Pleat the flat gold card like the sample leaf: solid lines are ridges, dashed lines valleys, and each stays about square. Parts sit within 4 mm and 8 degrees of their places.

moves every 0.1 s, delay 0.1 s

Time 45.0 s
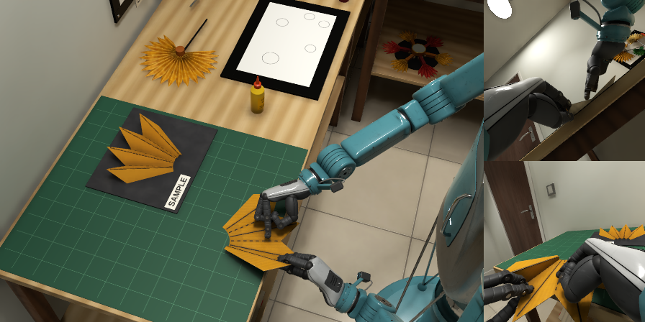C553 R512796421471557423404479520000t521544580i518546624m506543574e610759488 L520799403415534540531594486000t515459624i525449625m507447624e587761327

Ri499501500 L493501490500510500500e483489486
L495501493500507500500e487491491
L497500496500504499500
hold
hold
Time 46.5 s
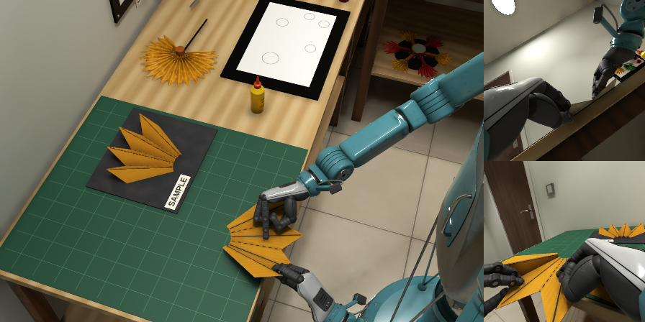C553 R512798422471557423404478520000t521544580i518547624m506543574e609758488 L517799399424534555533594487000t515459624i523449625m507447624e580757320

L501489504502497491500
Ri499503501 L501487507499496491500
Ri499503501 L503486510497495491500
Ri499503501 L504486514496493492500
Ri499503501 L505489516496490494500
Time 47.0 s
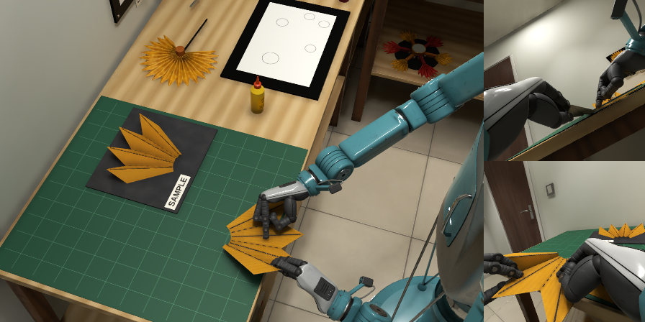C553 R512798422471557423404478520000t521544580i517547624m506543574e609758488 L518793401426546550548587491000t515459624i523449625m507447624e585756317

L505493518497489496500
R501503499i499503501 L506496519497488498500
L506500519497488500500
R501501500i499503501 L505503517497490501500
R501498500 L504505514497492503500
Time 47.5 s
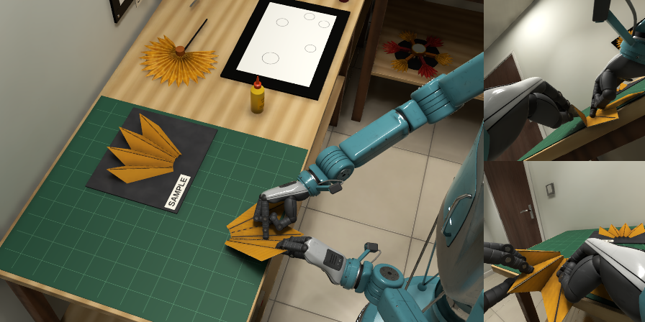C553 R512798422471557423404479520000t521544580i517548625m506543574e609758488 L521791410420551531552585496000t515459624i523449625m507447624e592763330

R500496502 L503506511497494503500
R500496504i500499500 L502505507498496502500
R501498506 L501504505498497502500
R502499507i500498499 L501504504498498502500
R502500508 L501504504496498502500e497501507
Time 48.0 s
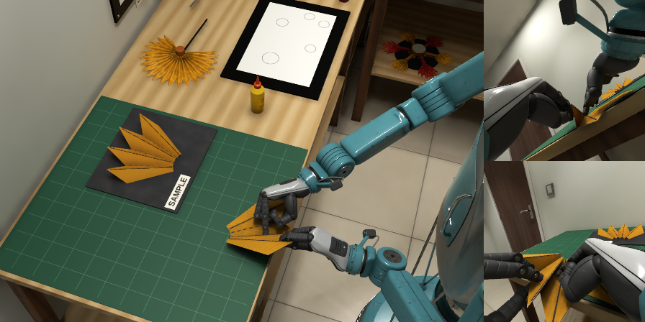C553 R512797424471557423404479520000t521544580i517549625m506543574e610758491 L522793414415547522548588498000t515459624i523448625m507447624e594766338

R501500508 L500504504494499502500
R501500508i500499500 L500504504492499503500
R501500507i500498500 L501504504489499503500
R501500505i500499500 L501505505486499503500
R500500503i500501500 L501505505486499504500
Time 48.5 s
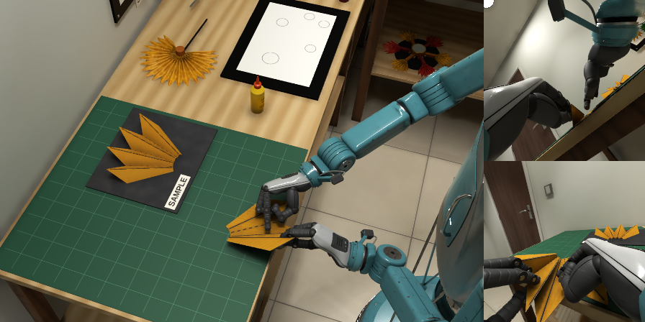C553 R513797428472557423404479520000t521544580i517547624m506543574e611757494 L523794416412545513543589486000t515459624i523448625m507447624e593766341

L501505504486499504500
L500506503487500503500
Ri500502501 L500505502490500501500
Ri500502501 L500504500495500500500
hold
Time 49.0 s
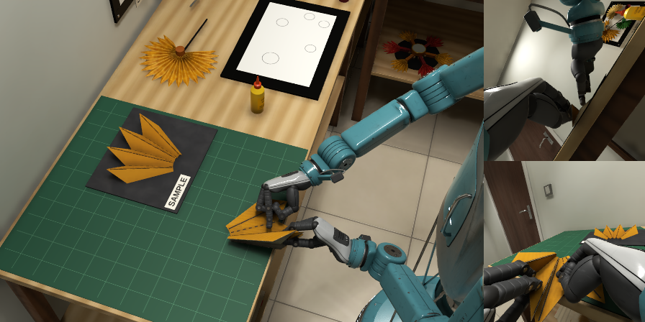C553 R513797428471557423404479520000t521544580i518546624m506543574e611757494 L523795418409541503538587468000t515459624i523448625m507446624e594767343

L499503499
R500500500
hold
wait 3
Lt504477490i498512495m498512494
hold
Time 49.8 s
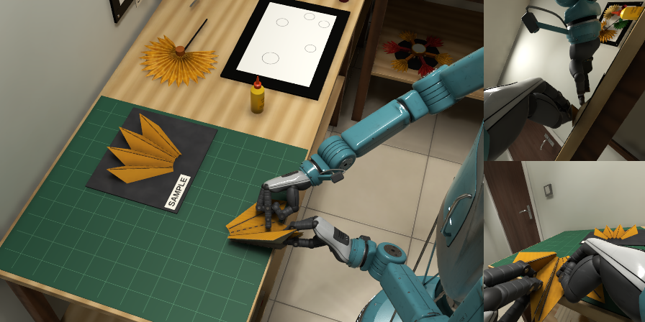C553 R513797428471557423404479520000t521544580i518547624m506543574e611757494 L523795418409541503538587467000t514459624i523448625m506446624e594767343

hold
Lm501511495
hold
hold
Lm498512494
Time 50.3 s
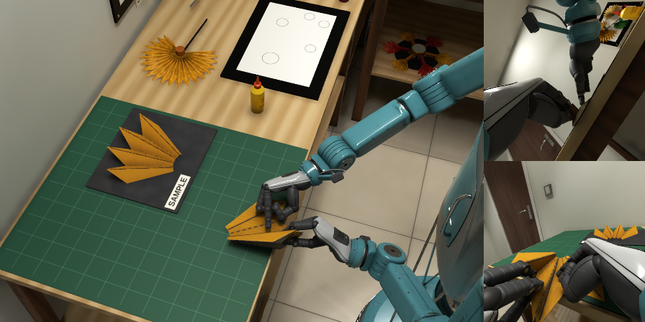C553 R513797428471557423404479520000t521544580i518547624m506543574e611757494 L523795418409541503538587467000t515459624i524448625m507446625e594767343

hold
hold
hold
hold
hold
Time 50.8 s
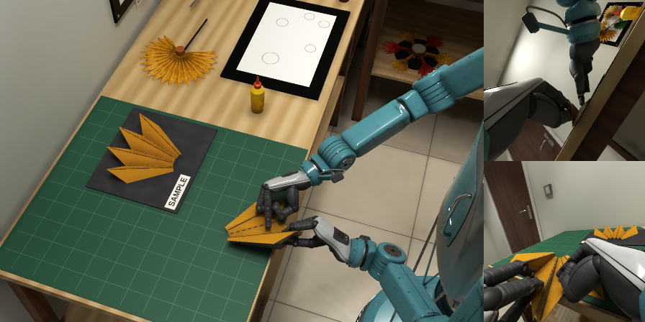C553 R513797428471557423404479520000t521544580i518547624m506543574e611757494 L523795418409541503538587467000t515459624i524448625m504446625e593767343

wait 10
Lt504478490i496513494
hold
hold
hold
hold
hold
hold
hold
hold
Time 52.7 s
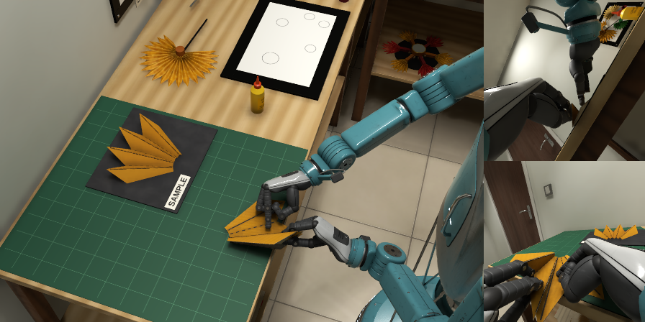C553 R513797428471557423404479520000t521544580i518547624m506543574e611757494 L523795418409541503538587467000t514459624i523448625m504446625e593767343

hold
Lt503478491i497514494
hold
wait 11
L499500497506500497500
R499500498 L498497495512501494500
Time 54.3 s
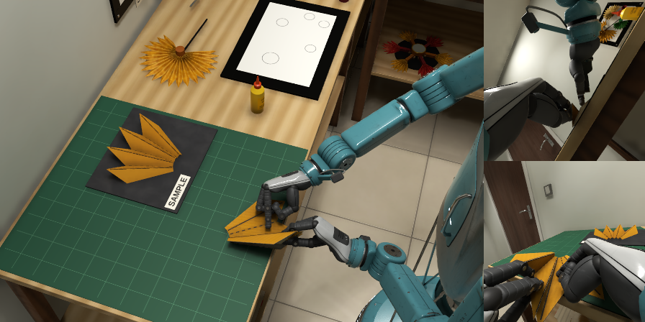C553 R513797428471557423404479520000t521544580i518547624m506543574e611757494 L523795418409542504538587469000t514459624i524448626m504446625e594767343

R499500494 L498494492514502492500
R498501490 L497492490514503492500t502478490i496515493e498496482
R498502488 L497491489514504492500e496495479
R498503488 L496492488512505492500t501483493i498511495m501508495e495494477
R498505491 L496494488507505494500t501494498i502505498m501502499
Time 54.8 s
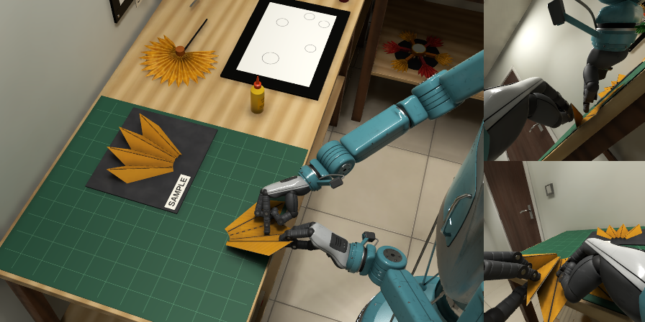C553 R512797423471557423404479520000t521544580i518547624m506543574e610758490 L522792413416551521549586487000t513460624i520448625m504448624e593765333

R499506494 L496495489503506496500t501500500i502500500m500499500
L496497491501506497500t501501500i501499500m499498500
Ri499501500 L497498493500505498500t500501500i500498500m499497500
L498499496t500501500i500497500
Lt500505500i500492500m500494501
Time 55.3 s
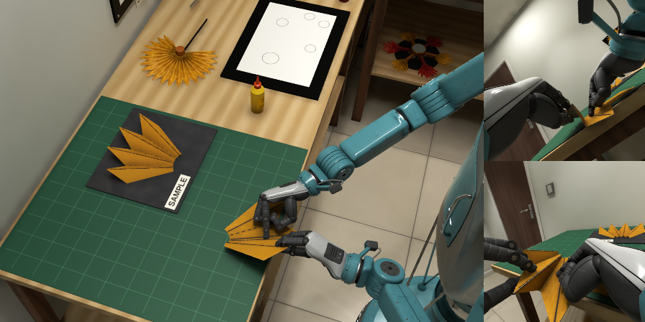C553 R512798422471557423404479520000t521544580i517547624m506543574e609758488 L520790409421554529552584485002t514462625i523446625m504445624e590761325

Ri499502501 Lt501506500i501492500m501493501
Lm502495501
Lm502498500
L501500499501500500500
L504500496504500499500
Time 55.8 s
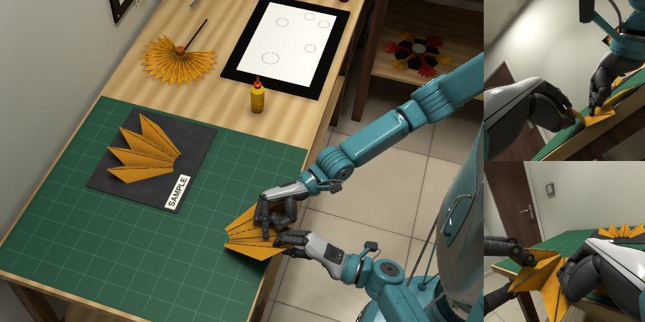C553 R512798422471557423404478520000t521544580i517548624m506543574e609758488 L521790409421554529552584486015t515468625i523438625m506438625e590761325

L508499493507500499500
Ri500501500 L515497491506500499500
L521496491
L527496490500501501500
Ri499504501 L529498491499500502500
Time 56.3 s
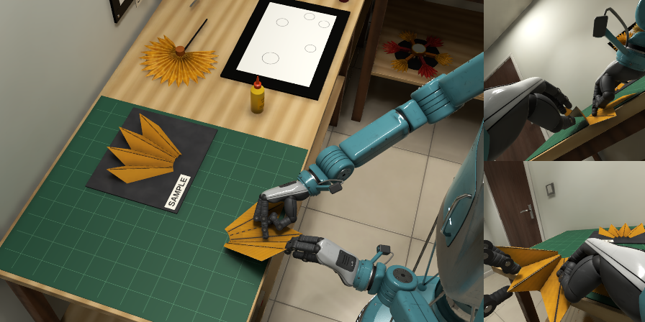C553 R512798422471557423404479520000t521544580i517548624m506543574e609758488 L529788405422552533553585491015t515468625i524438625m506438625e595760320

L526507503497496506500
Ri499505502 L520516518496491510500
Ri499505502 L510523528497487512500m501500500e509521557
Ri499503501 L502524530498487512500
Ri500498499 L493520523499491509500
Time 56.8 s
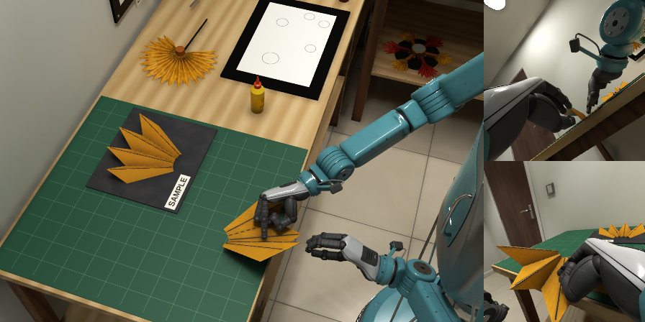C553 R512798422471557423404478520000t521544580i516552626m506543574e609758488 L537796413410539518539592494015t515468625i524438625m507438625e601766339

Ri501495498 L489515513499495506500
Ri501494498 L491508504
L496503501500499501500
Ri500495498
Ri499500500
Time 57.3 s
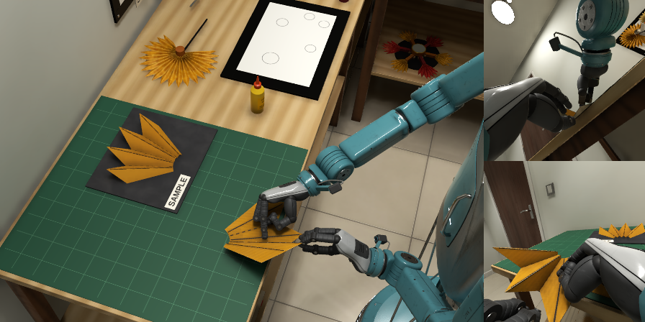C553 R512798422471557423404478520000t521544580i517548624m506543574e609758488 L534799416407534513533594496015t515468625i524438625m507438625e599768349

Ri499500500
hold
Ri500499499
L500501499
hold
Ri501494498
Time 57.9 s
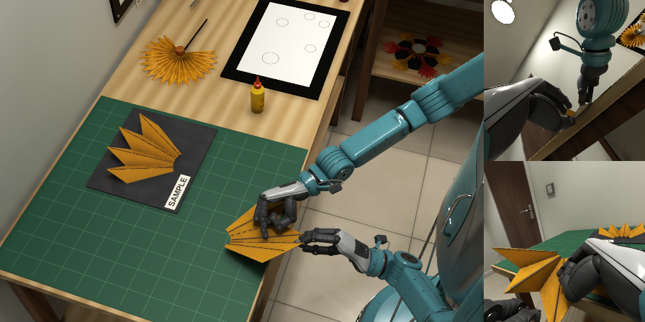C553 R512798422471557423404478520000t521544580i517549624m506543574e609758488 L534800416407534513534594495015t515468625i524438625m507438625e599768348

Ri501493498
Ri501493497
R501503500
Ri501495498
hold
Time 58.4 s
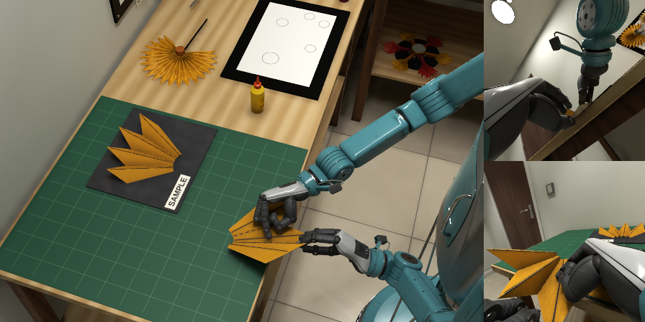C553 R512798422471557423404479520000t521544580i518541621m506543574e609758488 L534800416407534513534594495015t515468625i524438625m507438625e599768348

Ri500497499 L498500501500499500500
L494500503500496500500
L489500505500495500500
Ri500499499 L484499503500496500500
L482499501
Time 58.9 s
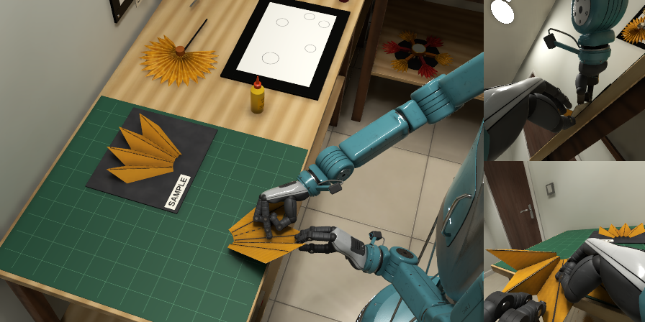C553 R512798422471557423404479520000t521544580i519540621m506543574e609758488 L530799417406534508534594497015t515468625i524438625m507438625e598768353

Ri500500499 L483500500
Ri500501500 L486500500
Ri500500501 L490500500
Ri500499500 L495500500
L498500500
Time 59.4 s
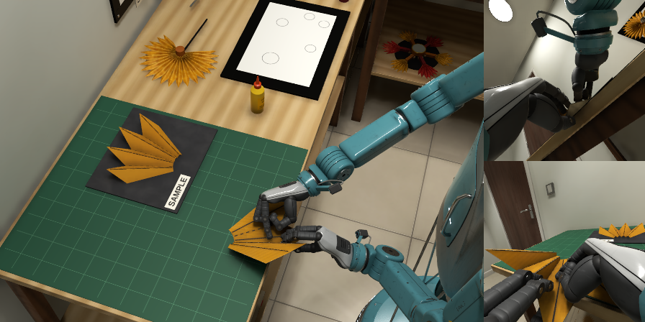C553 R512798422471557423404479520000t521544580i519540621m506543574e609758488 L524799417406534508534594497015t515468625i524438625m507438625e595767354

Ri500499499
Ri500500499 Lt500495500i500505500m500504500
Ri500501500 Lt500494500
Ri499500500 Lt500494500i500506500m500505500
Ri500499500 Lt500495500i500506500m500505500
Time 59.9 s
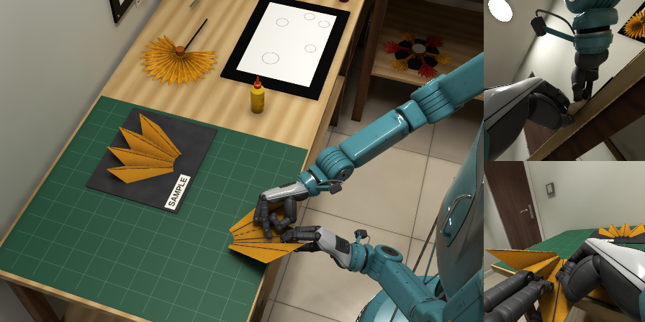C553 R512798422471557423404479520000t521544580i519540621m506543574e609758488 L524799417406534508534594497006t515463625i524443626m507442625e595767354

Lt500500499i500506500m500505500
Ri500499499 Li500505499m500505500
Ri500499499 Lt500495499i500502499m499500500
Lt501485496i499504498m499503498
Ri500498500 Lt502476491i498508496m499507495
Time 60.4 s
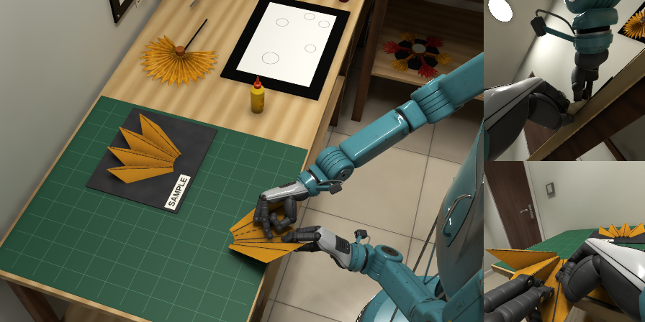C553 R512798422471557423404479520000t521544580i519540620m506543574e609758488 L524799417406534508534594497000t515461624i524448625m506447625e595767354

Lt503473488i497511495m499511493
Ri500498499 Lt503475489
hold
Ri500499499
Lt503479491i498509496m500509495
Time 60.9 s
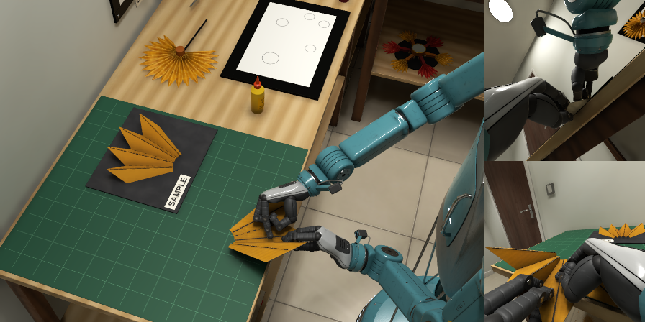C553 R512798422471557423404479520000t521544580i519539620m506543574e609758488 L524799417406533508533594497000t514459624i524448625m506447624e595767354

Ri500499500 Lt501491497i499504498m500504498
Ri500499500 Lt500501500i500499500m499500500
Ri500500499 Lt500501500m499499500
Ri500501500 Lt500501500i500498500m500498500
Lt500501500i500497500m500497500
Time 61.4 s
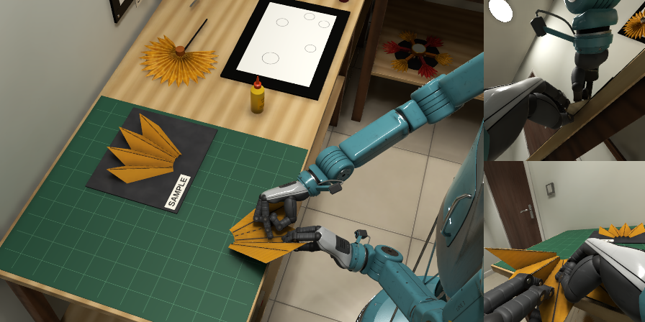C553 R512798422471557423404479520000t521544580i519539620m506543574e609758488 L524799417406534508534594497001t514462625i524447625m506446624e595767354

Lt500503499i500495500m500495500
Lt501506499i500493500m500494500
Lt501506500i500494501m501495501
hold
Lt500501500
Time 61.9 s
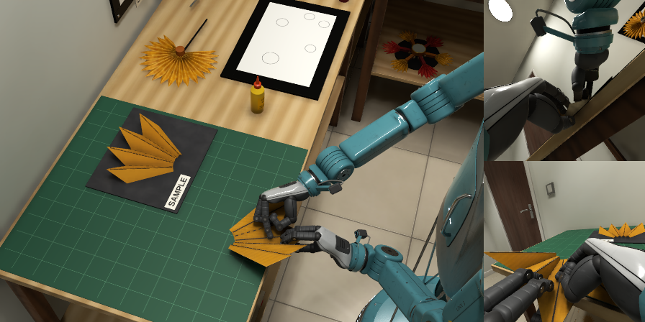C553 R512798422471557423404479520000t521544580i519539620m506543574e609758488 L524799417406534508534594497015t515469624i524439626m506438625e595767354

Li500499500
Ri500499500
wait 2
Ri500501500 L506500500
L513500499
L523500498
Ri499501501 L530500497e514500492
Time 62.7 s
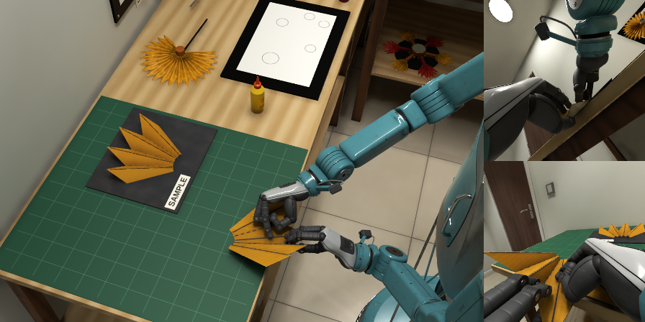C553 R512798422471557423404479520000t521544580i519539620m506543574e609758488 L529799417406534508534594497015t515468624i524438625m507438625e598768353

L523501498
L510500499
hold
hold
Ri499502500 L496500501
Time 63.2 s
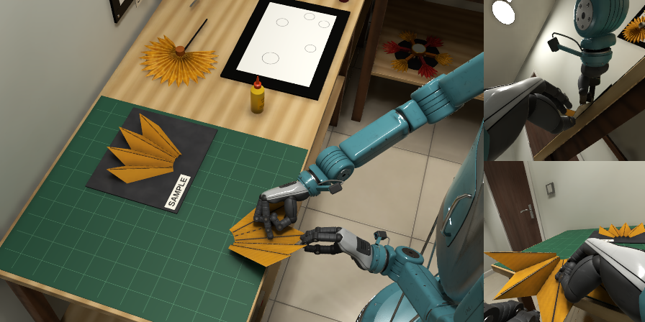C553 R512798422471557423404479520000t521544580i519539621m506543574e609758488 L535799416406534508534594497015t515469624i524438625m507438625e600768351

Ri499502501 L492500502
Ri499503501 L486500502
L483500501
L482500501
Ri499503501 L485500501
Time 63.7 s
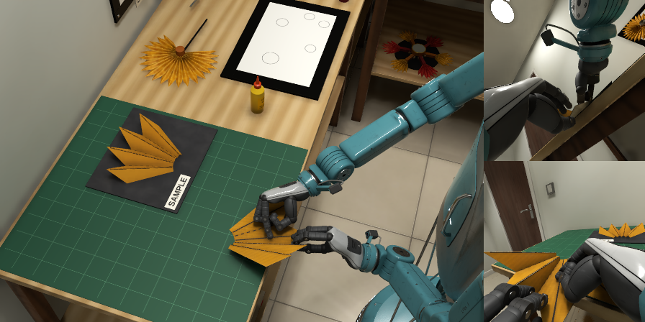C553 R512798422471557423404479520000t521544580i519540620m506543574e609758488 L528799417406534508534594497015t515469624i524438625m507438625e597768353

L489500500
L493500500
Ri499502501
L499500500
Ri499501501 Lt500499501i500503500m500503500
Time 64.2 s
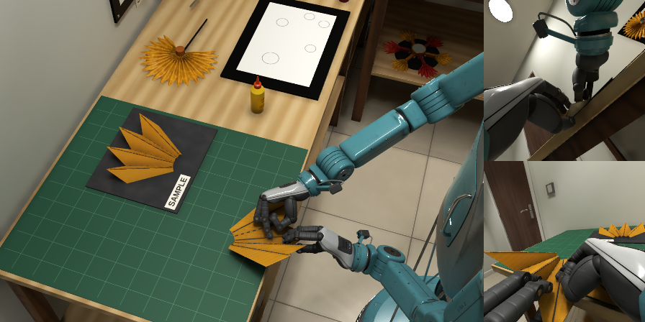C553 R512798422471557423404479520000t521544580i519540620m506543574e609758488 L525799417406534508534594497015t515469624i524438625m507438625e595767353

Lt500497501i500505500m500505500
Ri499500500 Lt500496500i500505500m500505500
Ri500501500 Lt500494500i500506500m500505500
Lt500494500i500506500m500505500
Lt500495500i500506500m500506500
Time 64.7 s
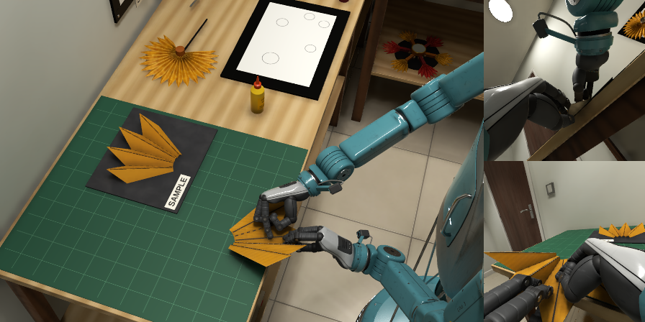C553 R512798422471557423404479520000t521544580i519539620m506543574e609758488 L525799417406534508534594497003t515463625i524446626m507446626e595767353

Ri500500501 Lt500497499i499502499m500501499
Lt501489495i498504497m499504497
Ri499500500 Lt503479491i498507496m499508495
Ri500500499 Lt503476489i498509495m499510494
Ri500501500 Lt503478490
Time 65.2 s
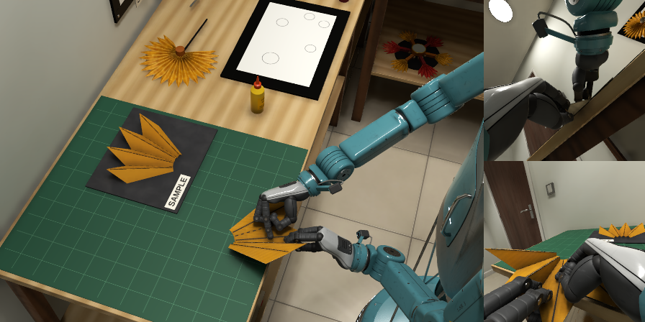C553 R512798422471557423404479520000t521544580i519539620m506543574e609758488 L525799417406534508534594497000t515460624i523449624m507448624e595767353

Ri499502501 Lt503477490i498509496m499511494
hold
hold
L500499501
hold
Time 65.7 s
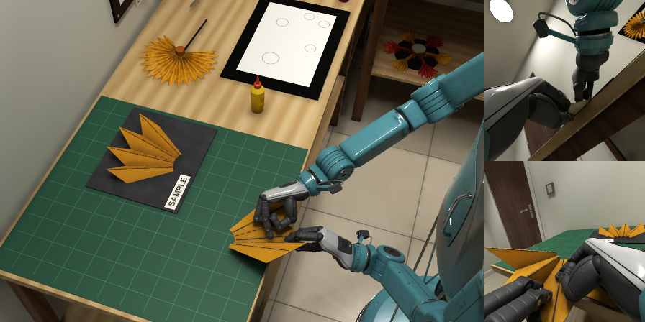C553 R512798422471557423404479520000t521544580i519539620m506543574e609758488 L525799417406533508533594497000t516460624i524450624m509448624e595767353

hold
hold
R500496500
R500491500 L500500500500501499500i498507497
R500491499i499503502 L500501494500505499500
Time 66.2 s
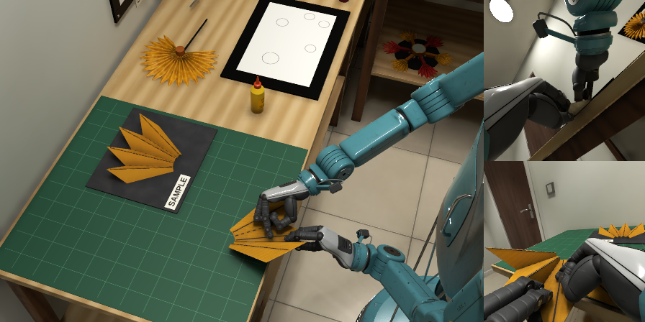C553 R512796422472557423404479520000t521544580i519540621m506543574e610758489 L525799417406534508534594497000t516460624i524449624m509448624e595767353

Ri499506503 L499501488500509500500
R501500499i499506503 L496501482500512500500
L495500480500514499500
R501500499 L494501479499515499500e483490461
L492501480499515500500e481488464
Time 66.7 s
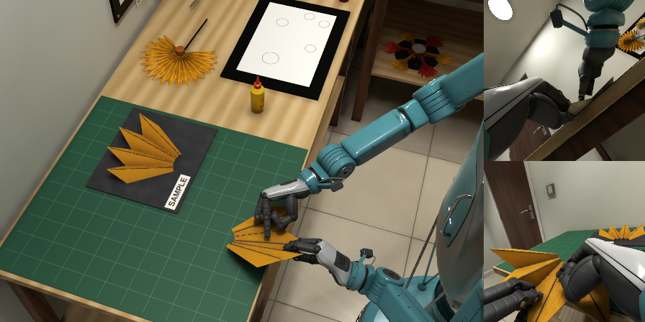C553 R512796422471557423404479520000t521544580i518546624m506543574e610759488 L523799409410534528533594490000t516460624i524449624m509448624e591765336

R500500499 L490500480500515500500e481487468
L490500481500514500500e482487471
L490500482500513500500m496512493
L490501485500511500500
L492500489500509500500
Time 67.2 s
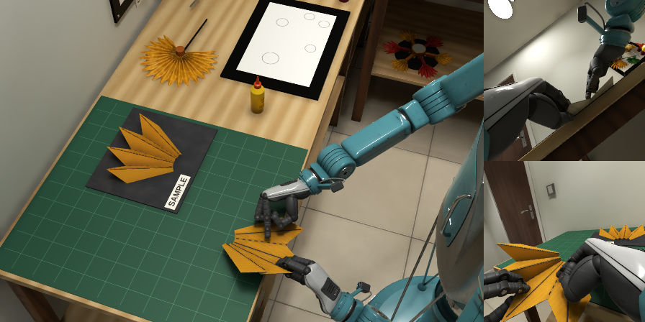C553 R512796421471557423404479520000t521544580i518546624m506543574e611759488 L519799401419534549529594482000t515460624i524449624m505448624e582758323

L494500492500506499500m500510495
L497501496500503499500
L499501499
hold
hold
R502504500
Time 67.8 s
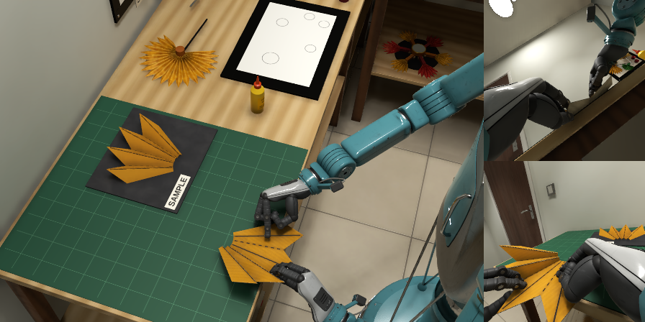C553 R512796421471557423404479520000t521544580i518546624m506543574e611759488 L517799399422534553528594481000t515460624i524449624m505449624e579757320

R503508500
R503509501
R501506500
L500499500504500496500
L500497500508500492500
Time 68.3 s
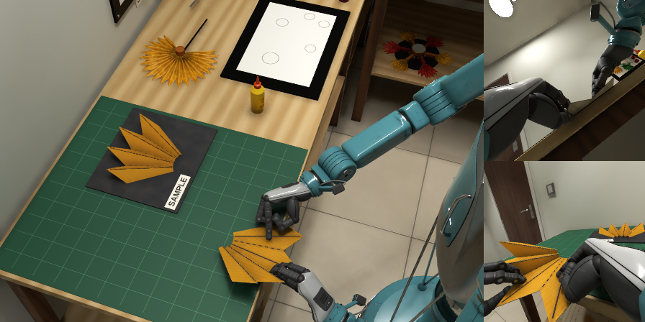C553 R513798422471557423404479520000t521544580i518546624m506543574e611759488 L517799399423534554530594483000t515460624i524449624m505449624e580757320

R501503500i499502501 L500494501508499490500
Ri499503501 L500491503504498490500t502477489
Ri499503501 L501488506501496491500
L502486508498495491500
Ri499503501 L504487512496493492500
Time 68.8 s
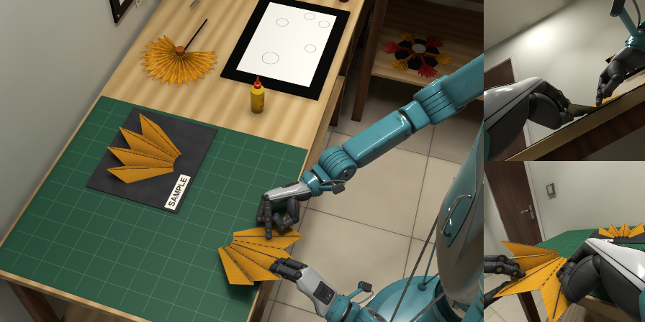C553 R513798422471557423404478520000t521544580i517547624m506543574e611759488 L518794400426543552545589491000t515460624i524449624m505448624e582756317

L505488514495492493500e510504504
L506491517496490495500
L506494518497489496500
R500503499i499503501 L506498518498488499500
R500502499 L506501518498489501500
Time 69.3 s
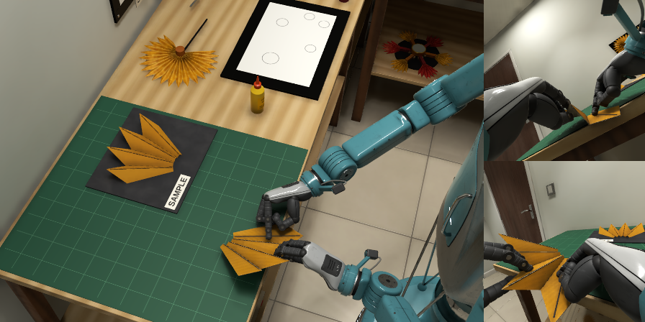C553 R513798422471557423404479520000t521544580i517547624m506543574e611759488 L520791408422551535553584495000t515460623i524449624m505448624e589761324

R500499500 L505504515497490503500
R500497501i499503501 L504504512497492503500
R500496503i500501500 L503504509498495503500
R501497505i500499500 L502505506498498502500
R501498507i500498499 L502505504497498502500t501477490
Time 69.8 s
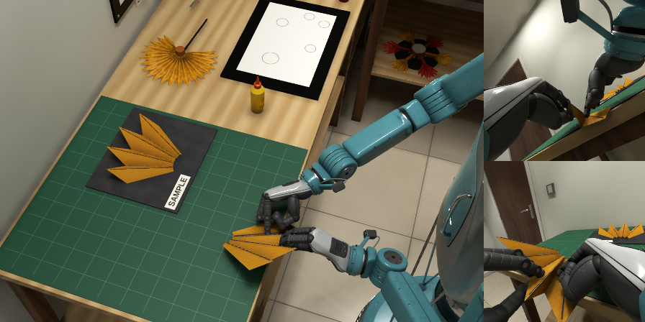C553 R513797423471557423404479520000t521544580i517550625m506543574e611759489 L522792414415548523549587498000t515460623i524448624m505448624e593765336

R502499507 L501505503497498502500
R502499508i500499500 L501505503495499502500
R502500508i500498500 L501505503493499502500
R501500507i500499500 L501506503490499503500
R500500506 L501507503487499503500i497510496
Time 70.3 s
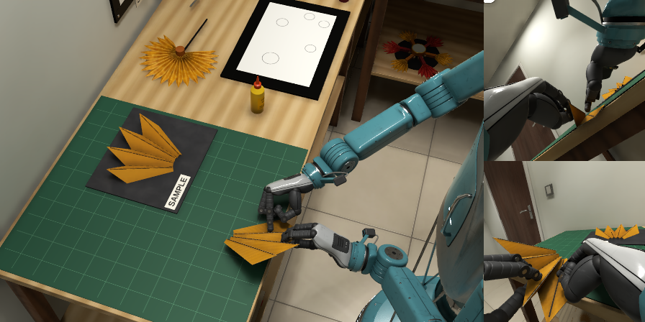C553 R514797427471557423404479520000t521544580i517547624m506543574e612758493 L523793415412545516544589490000t515460624i524448624m505448624e593766340

R500500504i500501500 L500506504485499504500
R500500502 L500505504486499504500e496501505
L500506503487500504500
R500501501i500502501 L500506502488500503500
Ri500502501 L500505501492500501500
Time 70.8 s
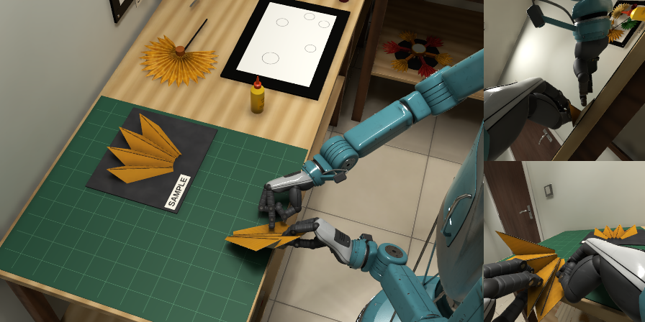C553 R515796428471557423404479520000t521544580i518546624m506543574e612757494 L523795417409541505538588470000t515460624i524449625m505448624e593766342

L499504499
hold
hold
hold
hold
hold
hold
hold
hold
Lt500478490
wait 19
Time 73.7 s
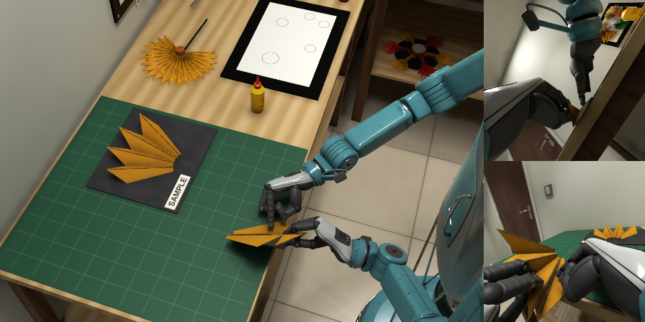C553 R515797428471557423404479520000t521544580i518547624m506543574e612757494 L524795417409540504537587467000t514460623i524449625m505448624e593766342

Li497511495m500511494
hold
hold
hold
Lm501512493
hold
